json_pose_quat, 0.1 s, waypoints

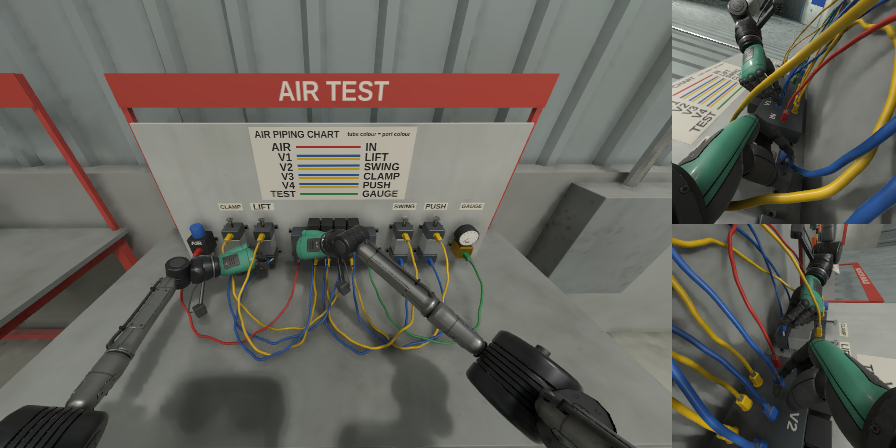R 631 68 956, 72 -1 -69, 0 100 -1, 2, tips 16 34 124, 16 57 125, 6 45 62, -10 43 56, -22 42 51. L 630 222 907, 66 -33 -68, -4 88 -48, 0, tips 4 -37 122, 22 -51 124, 7 -45 63, -10 -43 56, -22 -42 51. Base. Head 0 30. Camera 114 0 1395, 84 0 -54, 0 -100 0
{"right": {"position": [0.631, 0.068, 0.956], "rotation": [0.391, 0.000, 0.920, -0.006], "gripper": 0.002, "thumb": [0.016, 0.034, 0.124], "index": [0.016, 0.057, 0.125], "middle": [0.006, 0.045, 0.062], "ring": [-0.010, 0.043, 0.056], "little": [-0.022, 0.042, 0.051]}, "left": {"position": [0.630, 0.222, 0.907], "rotation": [0.336, -0.106, 0.909, -0.223], "gripper": 0.000, "thumb": [0.004, -0.037, 0.122], "index": [0.022, -0.051, 0.124], "middle": [0.007, -0.045, 0.063], "ring": [-0.010, -0.043, 0.056], "little": [-0.022, -0.042, 0.051]}, "base": [0.000, 0.000, 0.000], "head": [-0.002, 0.520]}

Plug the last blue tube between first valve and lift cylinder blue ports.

{"right": {"position": [0.645, 0.066, 0.956], "rotation": [0.392, 0.000, 0.920, -0.006], "gripper": 0.000, "thumb": [0.019, 0.063, 0.111], "index": [0.022, 0.027, 0.109], "middle": [0.006, 0.045, 0.063], "little": [-0.021, 0.041, 0.052]}, "left": {"position": [0.632, 0.221, 0.907], "rotation": [0.335, -0.104, 0.910, -0.221], "thumb": [0.017, -0.053, 0.118], "index": [0.020, -0.037, 0.117], "middle": [0.007, -0.044, 0.064], "ring": [-0.010, -0.043, 0.055], "little": [-0.021, -0.041, 0.052]}, "head": [0.001, 0.518]}
